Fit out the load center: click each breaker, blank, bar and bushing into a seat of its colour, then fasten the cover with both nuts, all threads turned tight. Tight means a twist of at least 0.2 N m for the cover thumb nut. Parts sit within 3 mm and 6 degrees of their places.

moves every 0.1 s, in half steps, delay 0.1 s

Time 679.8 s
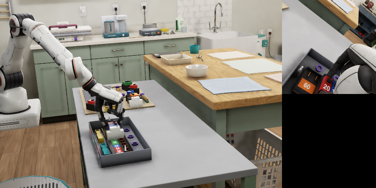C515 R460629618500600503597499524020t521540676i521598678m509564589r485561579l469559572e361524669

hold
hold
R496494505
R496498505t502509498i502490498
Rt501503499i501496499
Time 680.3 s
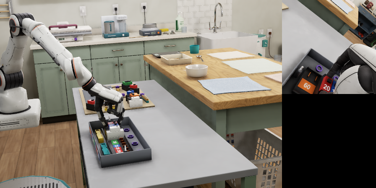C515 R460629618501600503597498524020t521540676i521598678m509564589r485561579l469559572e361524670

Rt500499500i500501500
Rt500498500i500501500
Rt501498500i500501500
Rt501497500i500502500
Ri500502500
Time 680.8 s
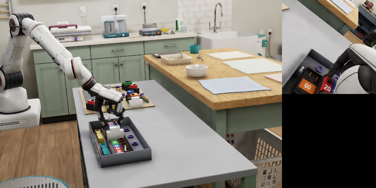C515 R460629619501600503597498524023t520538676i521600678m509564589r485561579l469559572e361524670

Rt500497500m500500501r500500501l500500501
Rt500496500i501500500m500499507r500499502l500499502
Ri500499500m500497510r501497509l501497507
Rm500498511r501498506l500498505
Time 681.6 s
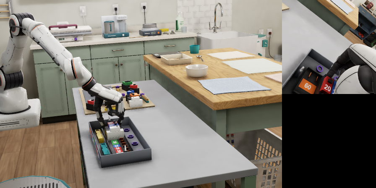C515 R460629619501600503597498524028t521532677i521602678m509562603r486556589l469556582e361524670

R499448512i500501500r500501502l501500501
R501442542500506500500
R502452575500512500500r500501502
R505470603500516500500
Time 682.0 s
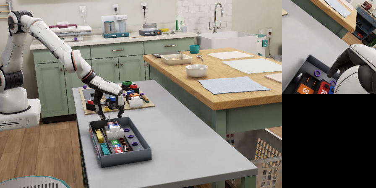C515 R460621623501600503597498522031t521530677i521603678m509561605r486556593l470556584e358520674

R508486622500520500500
R508498631500522500500
R506500630498522499500
R505498619498522499500
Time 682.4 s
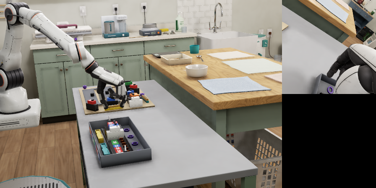C515 R462617647502600503600498508031t521530677i521603678m509561605r486557594l470556584e350511690

R506498607500522500500
R505498597502520501500
R505498582502518501500
R503498571500516500500
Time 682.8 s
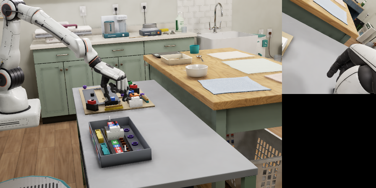C515 R463618671502600502600498491031t521530677i521603678m509561605r486557594l470556584e342508701

R504498569500516500500
R504498568500516500500
R503498567502516501500
R503500567502516501500
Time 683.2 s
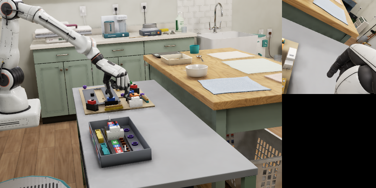C515 R464618686502600501598498479031t521530677i521603678m509561605r486557594l470556584e339507705

R503500567500516500500
R504500576499518502500
R506498585500522500500
R507500595500524500500
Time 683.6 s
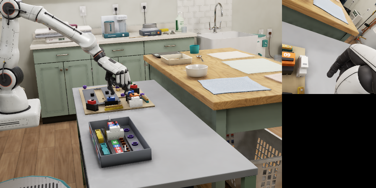C515 R464618701501600501594499466031t521530677i521603678m509561605r486557594l470556584e339506708

R506500607500526500500
R507500620499530502500
R506500630501532502500
R506502630501530502500
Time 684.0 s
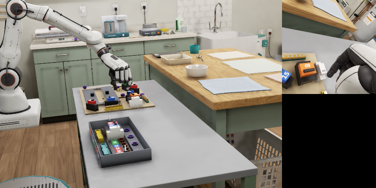C515 R466618724502600500585498448031t521530677i521603678m509561605r486557594l470556584e345508714

R507502626501528502500
R507502626501528502500
R507502626501528502500
R507502628501526502500
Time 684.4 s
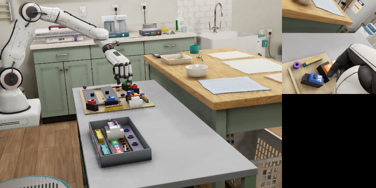C515 R467618752501600499571498429031t521530677i521603678m509561605r486557594l470556584e356514727

R505504628501524502500
R506504622503524503500
R505504618503522503500
R507502605501516502500
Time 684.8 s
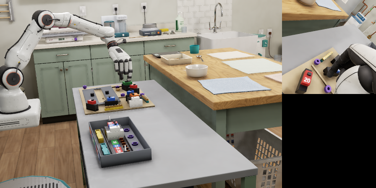C515 R469618780501600499555499417031t521530677i521603678m509561605r486557594l470556584e368526744

R504504590504512501500
R505508574504510501500
R503516551
R502520532503502503500
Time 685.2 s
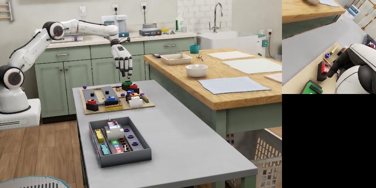C515 R470619801501600499545499411031t521530677i521603678m509561605r486557594l470556584e375543758

R501510513
R502502501502500501500
hold
hold
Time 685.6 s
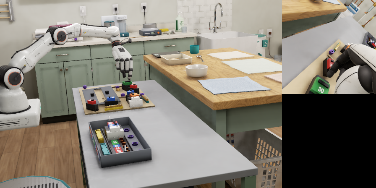C515 R470621805500600499544500410031t521530677i521603678m509561605r486557594l470556584e377549762

R499498498
hold
R499498496
R500498494
hold
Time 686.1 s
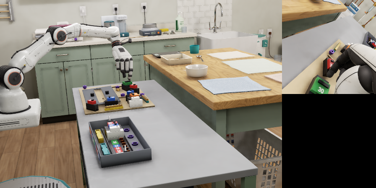C515 R470622805500600500544500410031t521530677i521603678m509561605r486557594l470556584e377548761

hold
R499500498
R499510496
R499522496t500503500i500498500
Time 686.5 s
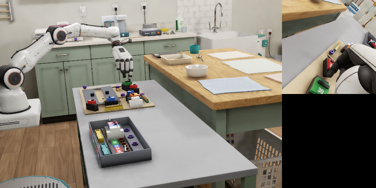C515 R471622805500600500544500410031t521530677i521603678m509561605r486557594l470556584e377548761

R499530496501502498500r500500499
R499530496t501508499i501493499m500500498r499501497l500500498
R499524498t500501500i500499500m500501501r499500500l500500501
R499514498t500505499i500495499m500501499r500500499l500500499
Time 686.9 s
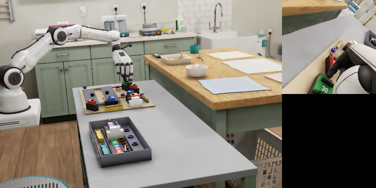C515 R471629804500600500543500410023t522535676i522599677m509561604r486557592l470556583e378549761

R497506497t499497500i499501500m499500502r500500502l500500501
Rr500500501
R499500498
Rt500501501i500500501
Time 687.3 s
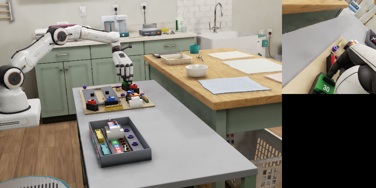C515 R471630804500600500543500410026t521533676i522598677m509561605r486557594l469556584e378549761

Rt500504501i500498501
Rt500505500i500497500
Rt500506500i500495500
Rt500506500
Rt501502500i500499500
Rt501507498i501494498m500501498r500500498l501500499
Rt501513497i501488497m501499495r500500496l501501496
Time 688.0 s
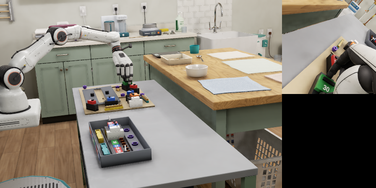C515 R471630804500600500544500410021t521537677i522597678m508561605r486557594l469556584e378549761

Rt501516496i501485497m500500495r500500496
Ri501486497m500500495r500500496l501501496
Rt502516496i502485496m500500495r500500496l501501497
Rm500500496r500501496l501501497
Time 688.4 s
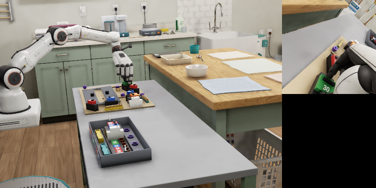C515 R471630804500600500544500410020t521538677i522596678m509562599r486557588l470557580e378549761

Rm500500496r500501496l500501497
R499496498t501516496m500500496r500501496l500501497
R499474498m500500496r500501496l500501497
R499446496500498500500m500501496r500501496l500501497
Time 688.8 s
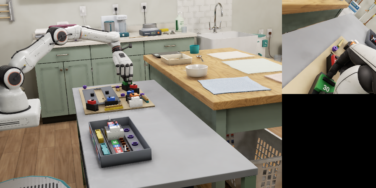C515 R471630804500600500544500410019t521538677i522596678m509562593r486558583l470558575e378549761

R499414489500494500500
R497404474500490500500m500502498r499502498l500500498
R497422443500488500500
R497452412500486500500
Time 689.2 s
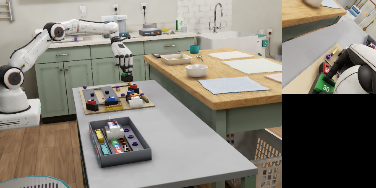C515 R470613801500600500549500413020t521538677i522596678m509563590r486560580l469559572e375542758

R498476392500484500500
R496484377500482500500
R495490372500480500500
R495492372498480499500
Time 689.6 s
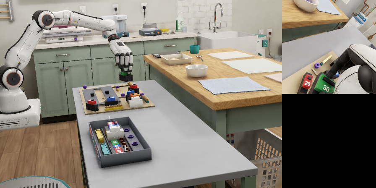C515 R470609777500600501559501420020t521538677i522596678m509564589r486560580l469559572e366524742

R494494370498478499500
R494496370501478498500
R496494370499478498500
R495494366498476499500
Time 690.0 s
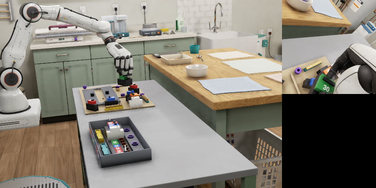C515 R469608749500600501573501431020t521538677i522596678m509564589r486560580l469559572e355513726

R496494370498476499500
R496494368499474498500
R494494368499474498500
R495494366499474498500
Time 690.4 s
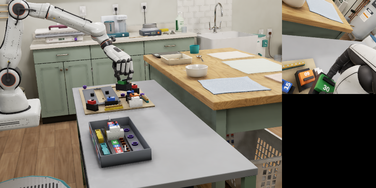C515 R469608721500600501585501447020t521538677i522596678m509564589r486560580l469559572e345508714

R497496375499476498500
R498496379499478498500
R496496387499478498500
R495494395501480498500
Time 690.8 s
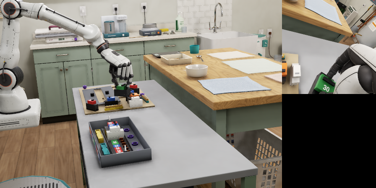C515 R468608694500600501593500464020t521538677i522596678m509564589r486560580l469559572e340507708

R498494402500482500500
R498496402498482499500
R496498401499480498500
R494496399499480498500
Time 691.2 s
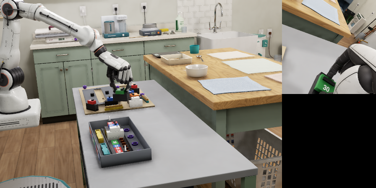C515 R468608673500600501598500478020t521538677i522596678m509564589r486560580l469559572e342507703

R494496391498480499500
R495498381498478499500
R494498376500478500500
R495498372500478500500
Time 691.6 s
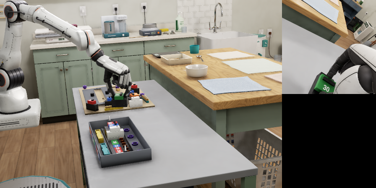C515 R468608648500600501600500494020t521538677i522596678m509564589r486560580l469559572e348510694

R495498374501478498500
R493498374499480498500
R493498372498480499500
R495500374500482500500
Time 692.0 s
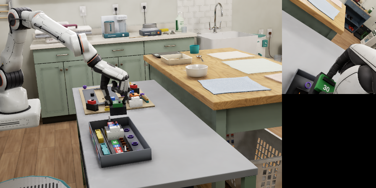C515 R467607621501600501599499511020t521538677i522596678m509564589r486560580l469559572e357518678

R494512384500484500500
R494524399498488499500
R497544433498492499500
R500556471
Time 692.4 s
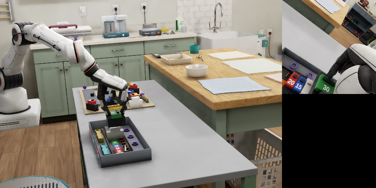C515 R466612597500600502597500522020t521538677i522596678m509564589r486560580l469559572e366534660

R500556494499498498500
R499540502
R498520501
hold
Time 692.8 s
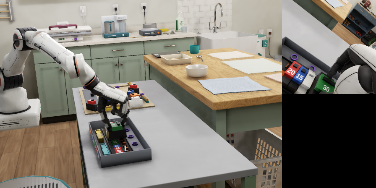C515 R467623594501600502597499524020t521538677i522596678m509564589r486560580l469559572e368539656

hold
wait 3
R499496504
R498496506
R496496505
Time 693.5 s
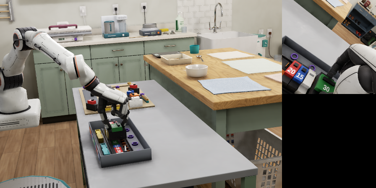C515 R467623594501600502597499524020t521538677i522596678m509564589r486560580l469559572e368539656

R497496503
hold
hold
R498502508502500501500
R497506512
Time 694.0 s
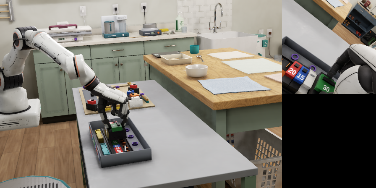C515 R466623595501600502597499524020t521538677i522596678m509564589r486560580l469559572e368538656

R497506510
R499504504
R498504501
R498504501
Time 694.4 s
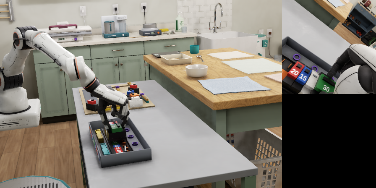C515 R466625596500600502597499524020t521538677i522596678m509564589r486560580l469559572e368538656

R498504501
R498504501
R498502501
hold
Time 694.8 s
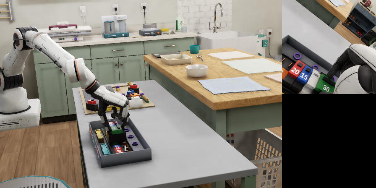C515 R466627596500600503597499524020t521538677i522596678m509564589r486560580l469559572e368539656

hold
hold
R499504502
R499512502
R498518501
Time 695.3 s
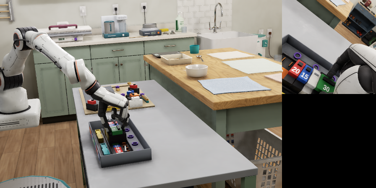C515 R466628596500600502597499524020t521538677i522596678m509564589r486560580l469559572e368539656

R498518501
R498524501
R498528501
R498528501
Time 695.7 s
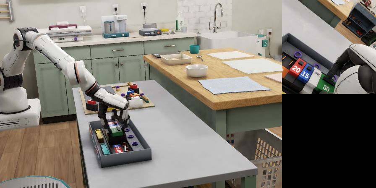C515 R466629596500600502597499524020t521538676i522596678m509564589r486560580l469559572e368539656

R498526501
R498516501
R498504501
R498496501
R498492501
